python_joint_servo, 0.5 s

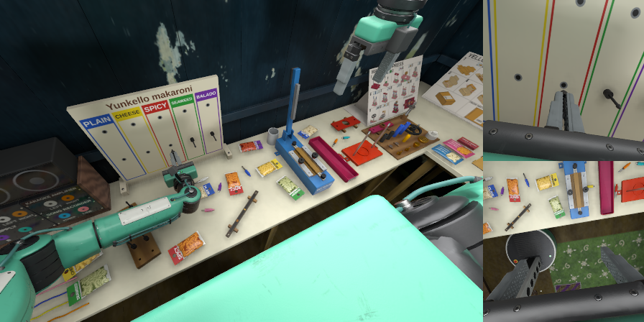R joints 14 112 7 120 119 -97 30, 394 -443 520, 0 0 -100, 1 -100 0, 110. L joints 55 13 -99 84 -37 -80 -71, 695 -8 162, 100 0 0, 0 -100 0, 4. Torso joints 700. Base. Camera 136 -23 747, 57 -28 -78, -43 -90 1
right.servo_j([0.238, 1.949, 0.130, 2.086, 2.081, -1.690, 0.520])
right.gripper.move(0.110)
left.servo_j([0.968, 0.234, -1.728, 1.464, -0.651, -1.388, -1.247])
left.gripper.move(0.004)
torso.move(0.700)
base.move(0.000, 0.000, 0.000)

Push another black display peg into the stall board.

right.servo_j([0.238, 1.948, 0.129, 2.087, 2.080, -1.689, 0.521])
left.servo_j([0.991, 0.214, -1.725, 1.391, -0.632, -1.336, -1.222])
left.gripper.move(0.000)
